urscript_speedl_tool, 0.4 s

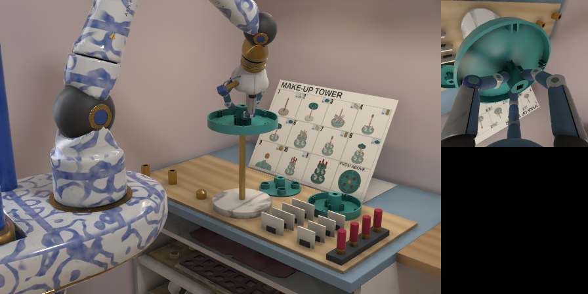R 56 351 1389, -12 85 51, -19 -52 83, 28, tips 0 -19 144, 21 10 145, -22 11 145. Camera 626, 0 31 95, 100 0 0

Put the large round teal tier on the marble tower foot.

speedl(in_tool([0.000, -0.066, 0.108, 0.00, 0.00, 0.00]), a=5)
rq_move(232)
set_thumb([0.000, -0.002, 0.000])
set_index([0.000, 0.000, 0.000])
set_middle([-0.003, 0.003, 0.000])
